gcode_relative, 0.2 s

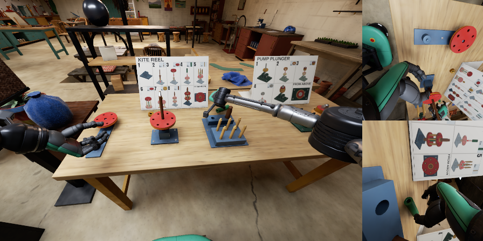R 734 -294 832, 28 -65 -71, 92 40 0, 30, tips 15 16 124, 15 79 125, 6 43 74, -10 40 66, -22 39 60. L 479 239 932, 67 -73 -13, 9 -10 99, 32, tips 16 -24 124, 24 -70 126, 6 -71 125, -10 -40 66, -22 -39 59. Base. Head -5 32. Camera 170 -8 1247, 73 -7 -68, -9 -100 2

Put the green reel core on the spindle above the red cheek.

T1 G91 G1 X0.2 Y0.1 Z-11.6 A0.0 B0.0 C0.0 S30.3
